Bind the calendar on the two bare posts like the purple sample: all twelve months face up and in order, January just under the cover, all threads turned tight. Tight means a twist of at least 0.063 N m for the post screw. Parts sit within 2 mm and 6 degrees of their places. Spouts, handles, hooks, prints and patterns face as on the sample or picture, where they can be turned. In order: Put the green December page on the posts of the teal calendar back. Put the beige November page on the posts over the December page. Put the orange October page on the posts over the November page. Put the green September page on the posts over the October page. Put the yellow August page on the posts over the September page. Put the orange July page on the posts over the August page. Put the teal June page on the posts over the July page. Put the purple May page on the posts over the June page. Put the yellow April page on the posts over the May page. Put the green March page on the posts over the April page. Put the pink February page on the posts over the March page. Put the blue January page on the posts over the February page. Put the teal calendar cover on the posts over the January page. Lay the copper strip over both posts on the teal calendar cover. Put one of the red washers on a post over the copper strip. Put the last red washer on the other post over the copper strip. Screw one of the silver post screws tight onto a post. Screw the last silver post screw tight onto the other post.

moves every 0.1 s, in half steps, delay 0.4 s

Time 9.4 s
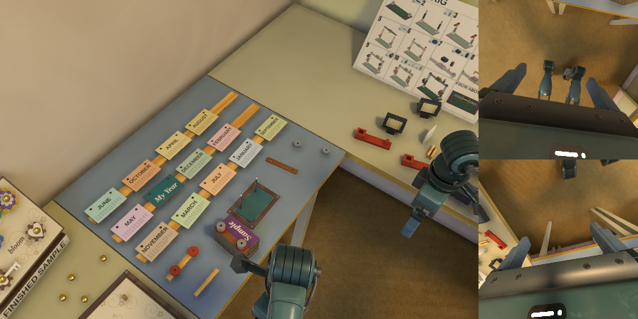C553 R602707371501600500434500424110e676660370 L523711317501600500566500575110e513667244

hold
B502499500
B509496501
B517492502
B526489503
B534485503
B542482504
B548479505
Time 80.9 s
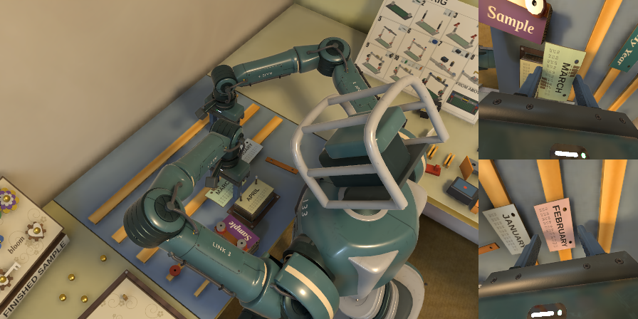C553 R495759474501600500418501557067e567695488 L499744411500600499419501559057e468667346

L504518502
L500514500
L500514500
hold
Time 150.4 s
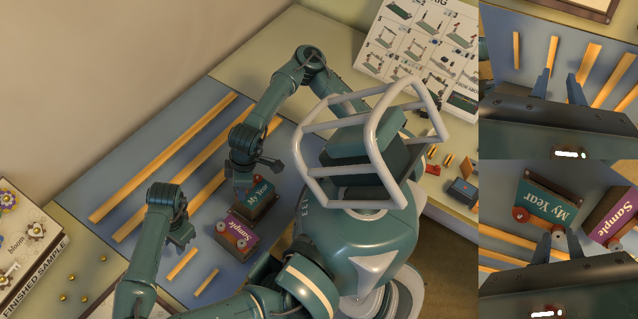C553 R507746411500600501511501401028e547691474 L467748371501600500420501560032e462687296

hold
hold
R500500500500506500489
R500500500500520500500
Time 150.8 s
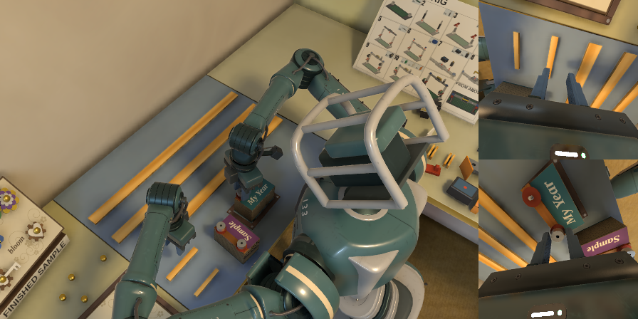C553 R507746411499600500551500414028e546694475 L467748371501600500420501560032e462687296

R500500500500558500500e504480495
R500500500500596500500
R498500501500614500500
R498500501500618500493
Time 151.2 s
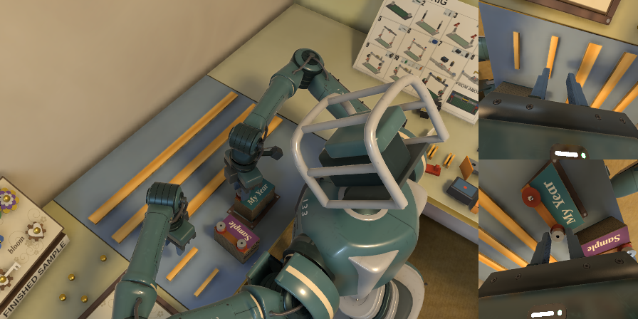C553 R507746411499600500548500412024e547694475 L467748371501600500420501560032e462687296

R501500502500618500504e508470494
R501500502498618501500
R501500502498616501500
R500500500498618501500e508470491
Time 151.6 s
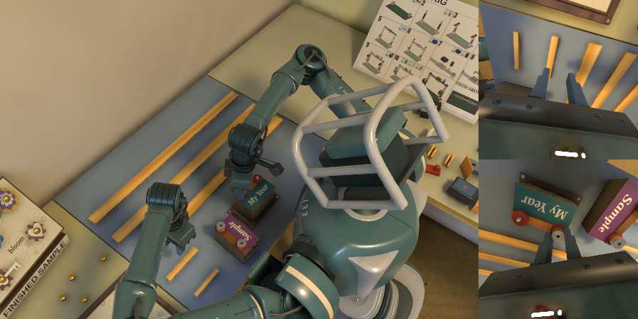C553 R507746411500600501480501402022e547690474 L467748371501600500420501560032e462688296

R500500500500618500500
R500500500500618500500
R500500500498618501500e510468487
R502500499500618503500
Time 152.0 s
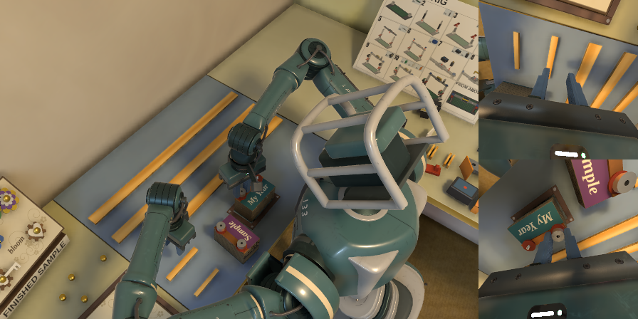C553 R507746411500600501412501452022e549685472 L467748371501600500420501560032e462688296

R502500499501618502500
R500500500500618500500e511464482
R500502500498618501500
R500500500501616502500
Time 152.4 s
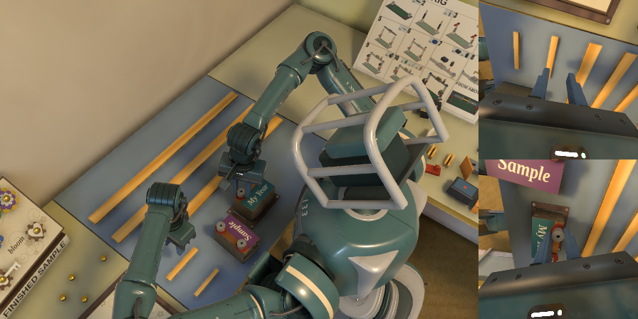C553 R507746411501600500407501538022e551678470 L467748371501600500420501560032e462688296

R500500500501616502500e511460472
R500500500500616500500
R500500500500618500500
R500502500501618502500e514458459
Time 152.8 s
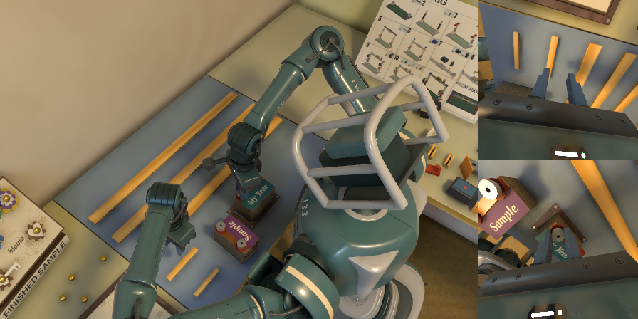C553 R507746411501600499470501595022e553670466 L467748371501600500420501560032e462688296

R500502500501618502500
R498500501500618500500
R498502501500618500500
R498502501501618502500e515460441
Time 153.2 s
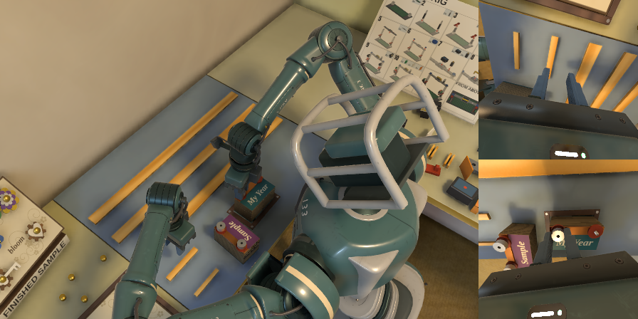C553 R507746411500600499554501584022e555662460 L467748371501600500420501560032e462687296

R498502501501616502500
R498502501500608503500
R498502501500568503500
R498500501501524502500
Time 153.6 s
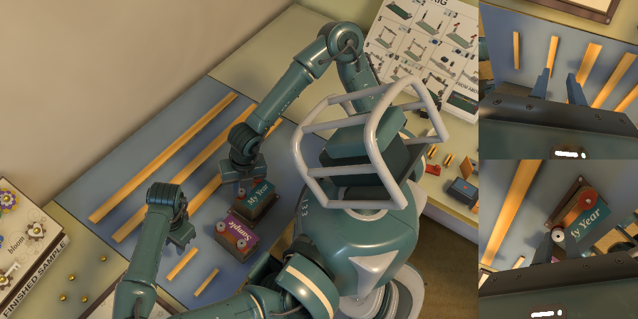C553 R507746410500600499599500512022e558654450 L467748371501600500420501560032e462688296

hold
hold
R500500500500494500510
R501500502500482500507
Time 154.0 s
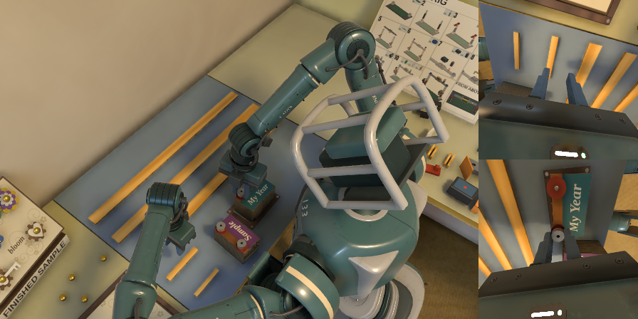C553 R507746410499600499587500451022e561648439 L467748371501600500420501560032e462688296

R500500500501448502500
R502500499500416500500
R500500500502402499500
R500500500500398500500
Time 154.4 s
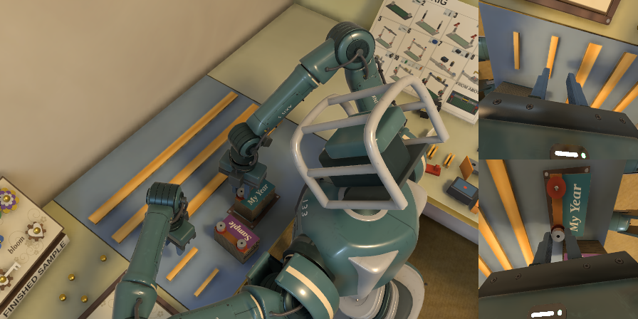C553 R507746410500600499589500454028e561648439 L467748371501600500420501560032e462688296

R502500499500398500500
R502500499502396499500
R500500500502396499500
R500500500500406500500
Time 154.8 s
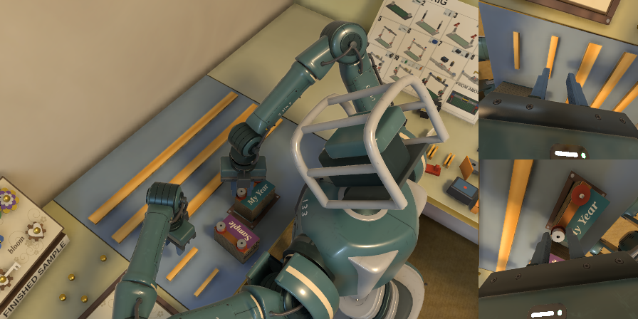C553 R507746411500600500599500513029e559652447 L467748371501600500420501560032e462688296

R500500500500440500500
R500500500500478500500
hold
hold
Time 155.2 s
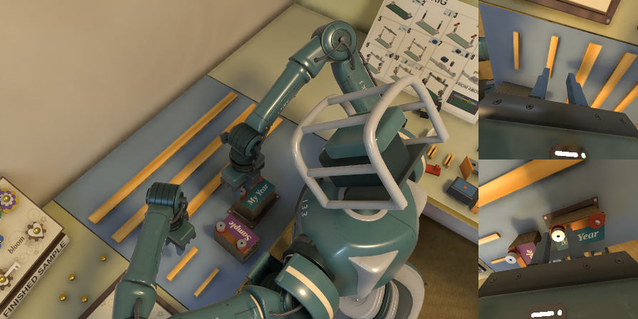C553 R507746411500600500562500578029e556659457 L467748371501600500420501560032e462688296

R500500500500508500488
R500500500500518500500
R500500500500544500500
R500502500500572500500e508472471
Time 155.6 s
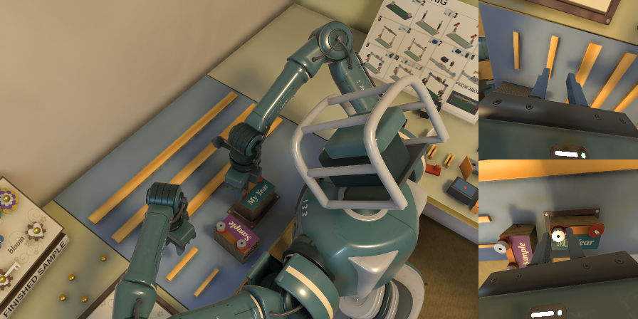C553 R507746411500600499547501588029e556662460 L467748371501600500420501560032e462688296

R500502500500586500500
R500502500500590500493
R500502500498588501504
R498502501498582501500
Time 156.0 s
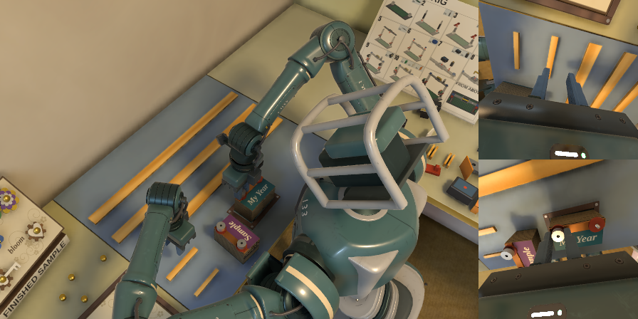C553 R507746411500600499567501575022e556661458 L467748371501600500420501560032e462688296

R498500501500552500500
hold
hold
hold
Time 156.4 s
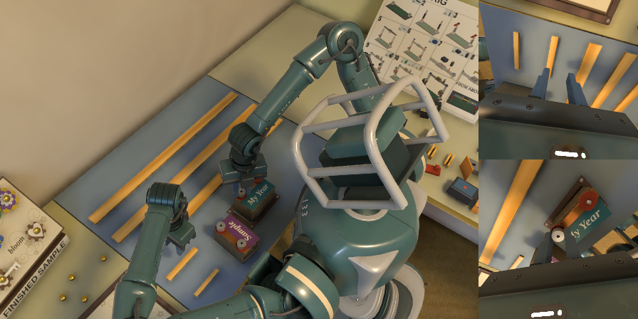C553 R507746410500600499598501518022e558654451 L467748371501600500420501560032e462688296

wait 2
R500500500501528502500
R500500500501554502500
R500500500501540502500
R498502501500514500500
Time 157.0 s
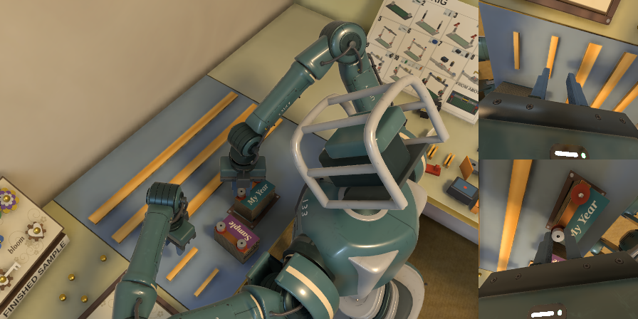C553 R507746411500600499600500503022e559652448 L467748371501600500420501560032e462688296

hold
hold
R500500500501526502500
R500500500501548502500
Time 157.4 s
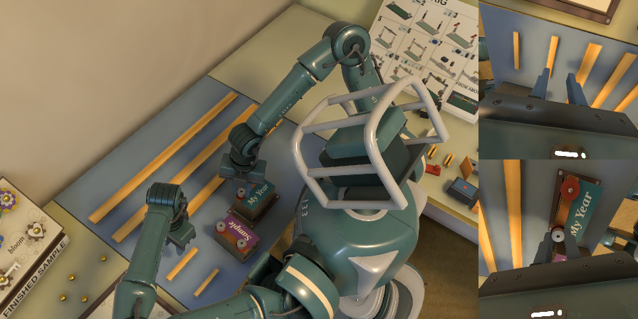C553 R507746410500600500598500478022e560650444 L467748371501600500420501560032e462688296

R498500501501538502500
hold
hold
hold
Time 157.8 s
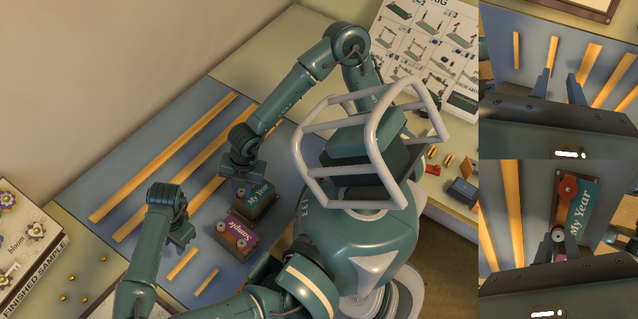C553 R507746410500600500595500469022e560649443 L467748371501600500420501560032e462688296

hold
hold
R500500500500494500510
R500500500500482500507
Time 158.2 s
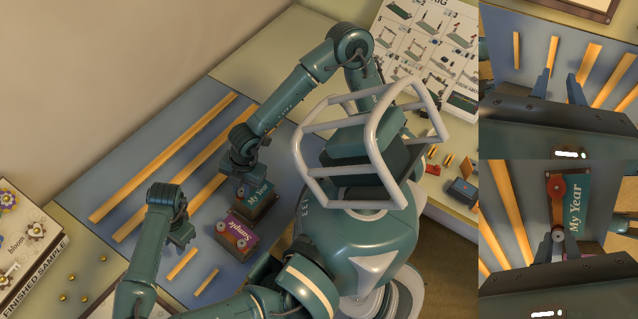C553 R507746411500600500589500454022e560648440 L467748371501600500420501560032e462688296

R500500500500442500500
R502500499500404500500
R502500499500386500500
R502500499500384500500
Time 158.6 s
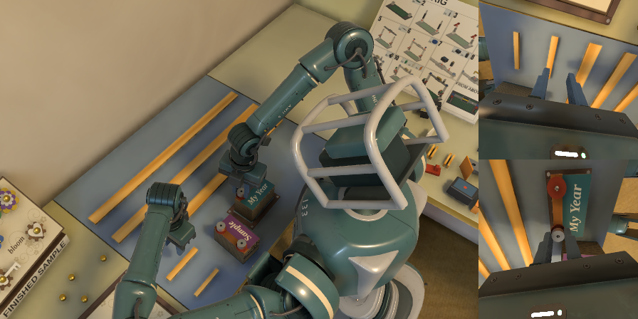C553 R507746411500600500590500457027e560648440 L467748371501600500420501560032e462688296

R500500500500382500500
R501500502500382500500
R501500502502384499500e488536537
R500502500502384499500
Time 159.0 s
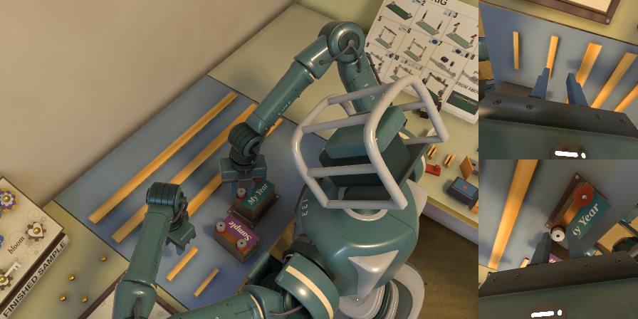C553 R507746410500600499597500526029e559653449 L467748371501600500420501560032e462688296

R500500500500382500500
R500500500500382500500
R500500500500382500500e490534523
R498500501502382499500
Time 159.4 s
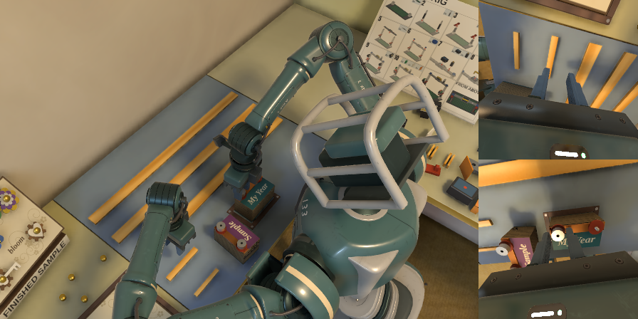C553 R507746411500600500543500590029e556662459 L467748371501600500420501560032e462688296

R498500501502384499500
R500502500500384500500
R500500500500382500500e492532516
R500500500502382499500
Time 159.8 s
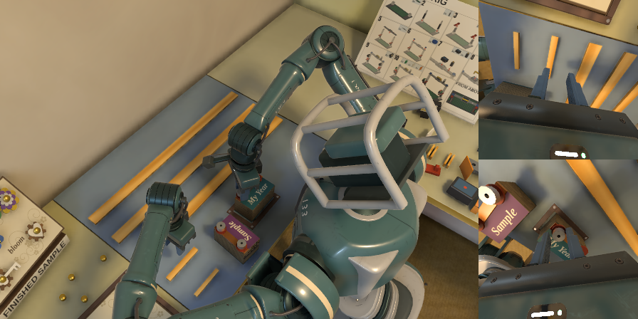C553 R507746411501600500457501590029e553670466 L467748371501600500420501560032e462688296

R500500500502382499500
R500500500502384499500
R500500500500384500500e493524508
R499500498500382500500
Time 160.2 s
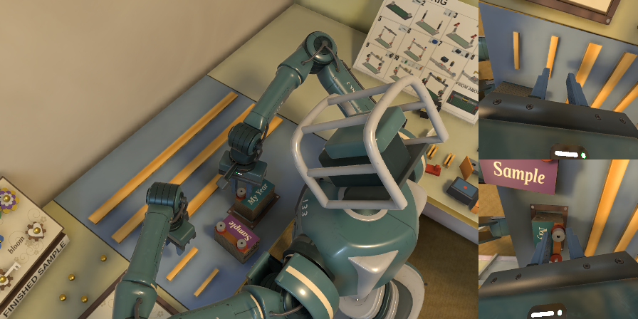C553 R507746411500600500403500525029e551678470 L467748371501600500420501560032e462688296

R499500498502384499500
R500502500502382499500
R500500500502382499500
R500500500500382500500e495522504
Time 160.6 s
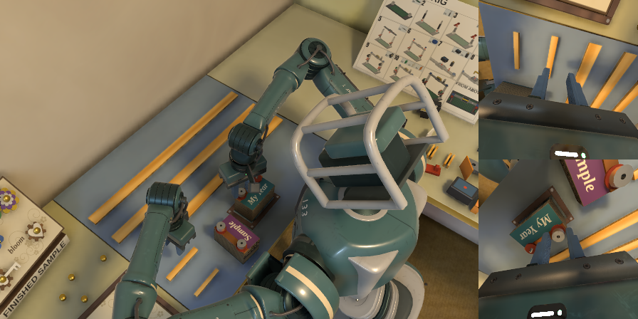C553 R507746411500600501419500442029e549684472 L467748371501600500420501560032e462688296

R499500498500382500500
R500500500502392499500
R500500500502432499500
R500500500500476500500
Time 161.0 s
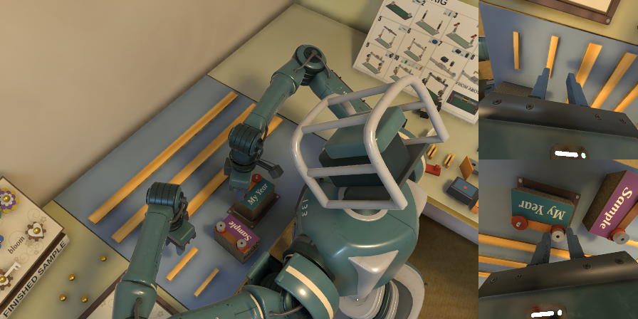C553 R507746411500600501493501400029e547691474 L467748371501600500420501560032e462688296

R500500500
hold
R500500500500500500488
R500500500500506500500
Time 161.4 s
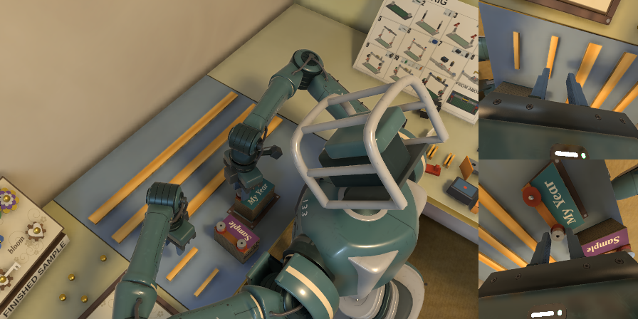C553 R507746411500600500553500416029e546695474 L467748371501600500420501560032e462688296

R500500500500518500500
R500500500500556500500
R500500500500596500500e505474496
R500500500500616500494
R500500500498620501500
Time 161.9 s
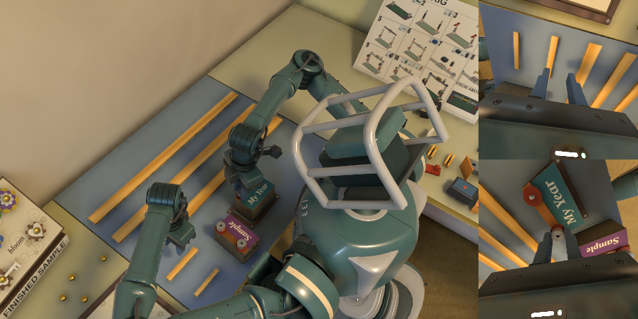C553 R507746411499600500552500415022e546695475 L467748371501600500420501560032e462688296

R500500500498618501500e508472494
R501500502500618500500
R500500500498618501500
R500500500498618501500e510470493
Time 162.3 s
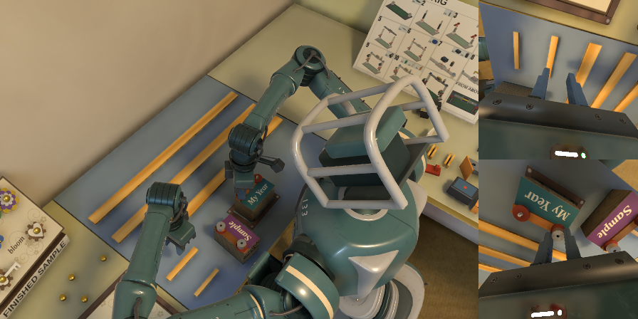C553 R507746411500600501495501400021e547691474 L467748371501600500420501560032e462687296

R501500502498618501500
R500500500498620501500
R500500500498618501500
R500500500500618500500e509466486
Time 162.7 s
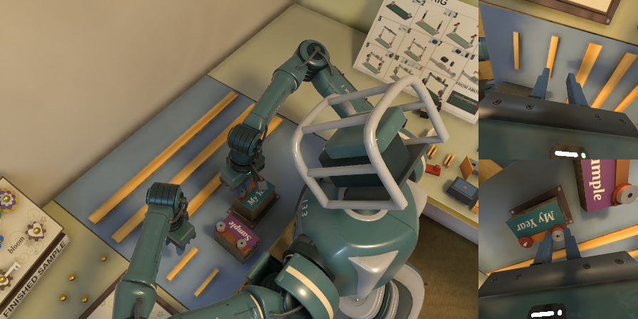C553 R507746411500600501419501441021e548685472 L467748371501600500420501560032e462688296

R502500499500620500500
R502500499501620502500
R500500500501618502500e512462479
R500502500500618500500
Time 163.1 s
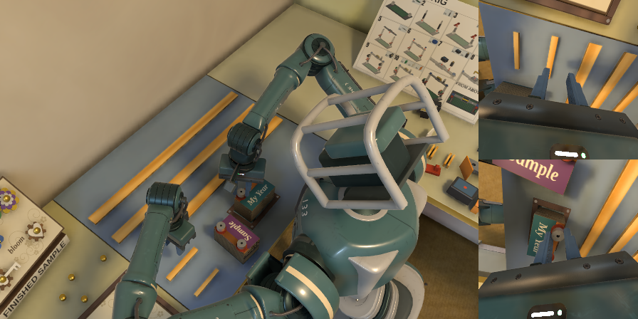C553 R507746411501600500403501524021e550679471 L467748371501600500420501560032e462688296

R500500500500620500500
R500500500501618502500e513458470
R500502500501618502500
R500502500500620500500e514456462
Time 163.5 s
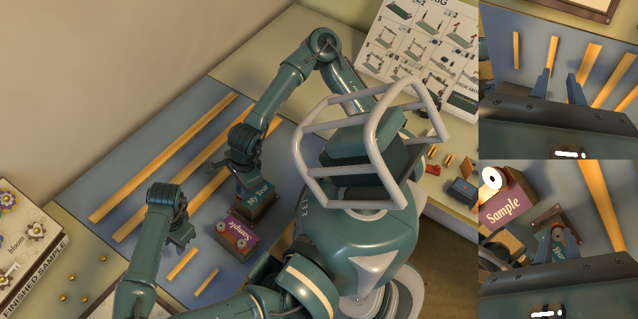C553 R507746411501600500457501590021e552672467 L467748371501600500420501560032e462688296

R500502500498618501500
R500502500501616502500
R498502501500618500500
R498502501500620500500
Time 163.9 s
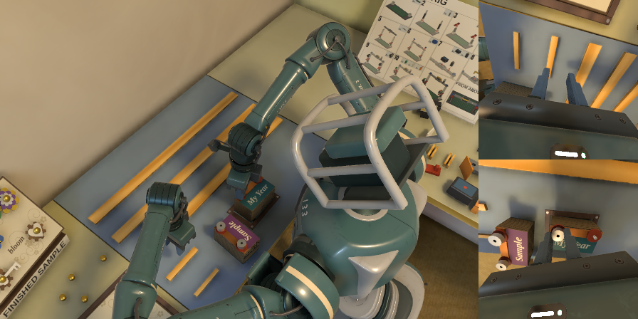C553 R507746411500600499543500590021e555663461 L467748371501600500420501560032e462687296

R498502501501618502500
R498502501501608502500
R498500501501570502500
hold
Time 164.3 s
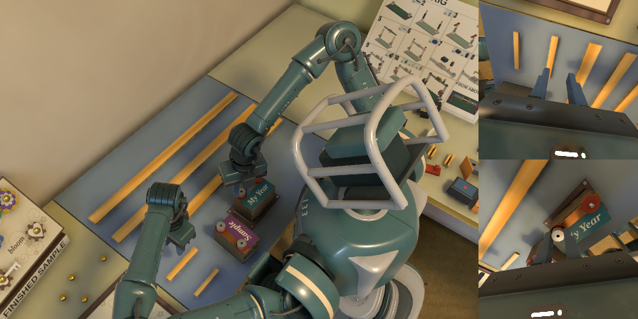C553 R507746410500600499597500524021e558655451 L467748371501600500420501560032e462687296

R500500500498506501500
hold
hold
R500500500500494500510
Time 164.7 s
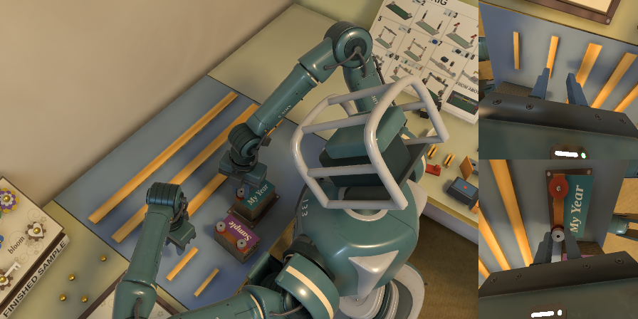C553 R507747410500600500588501453022e560649441 L467748371501600500420501560032e462687296

R500500500500482500507
R500500500500446500500
R500500500502408499500
R500500500502388499500
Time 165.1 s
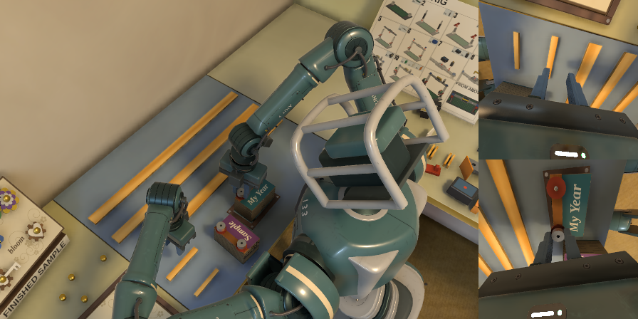C553 R507747410499600500587501451022e560649441 L467748371501600500420501560032e462687296

R500500500500386500500
R502500499500386500500
R503502500502386499500
R501502502502386499500e486536535
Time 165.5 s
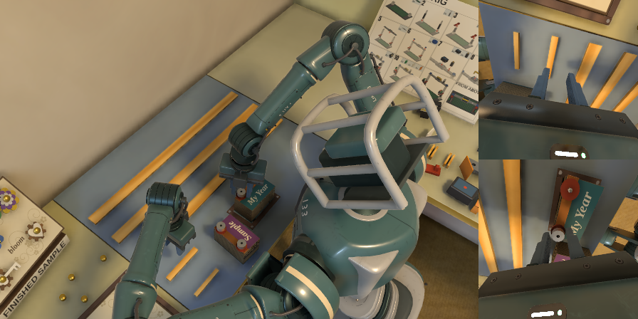C553 R507747410499600500599501489029e559652447 L467748371501600500420501560032e462687296

R500500500500386500500
R500500500500386500500
R500500500502384499500
R498500501502386499500
